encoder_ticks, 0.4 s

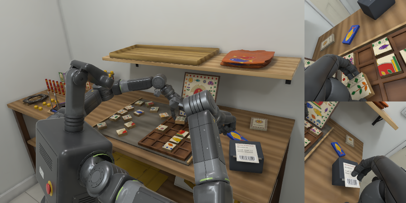R joints 144 82 -88 123 92 -81 34, 449 -323 1010, 17 3 -99, 97 17 17, 54, tips 15 12 124, 24 81 126, 6 82 125, -10 40 66, -22 39 59. L joints 114 28 -89 76 102 -60 -10, 638 46 872, 0 -1 -100, -53 85 -1, 44, tips 15 -17 124, 24 -75 125, 7 -75 125, -10 -41 57, -22 -41 51. Torso joints 124. Base. Camera -107 -731 1450, 54 74 -40, 78 -62 -9
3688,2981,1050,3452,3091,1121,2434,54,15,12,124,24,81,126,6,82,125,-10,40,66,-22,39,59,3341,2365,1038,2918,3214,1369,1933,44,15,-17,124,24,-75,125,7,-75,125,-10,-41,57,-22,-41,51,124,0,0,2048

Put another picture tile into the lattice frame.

3688,2981,1050,3453,3091,1121,2436,54,15,12,124,24,81,126,6,81,125,-10,40,66,-21,39,59,3303,2158,1091,2664,3286,1312,1699,29,16,-28,123,23,-69,124,6,-69,124,-10,-43,56,-21,-41,51,124,0,0,2048
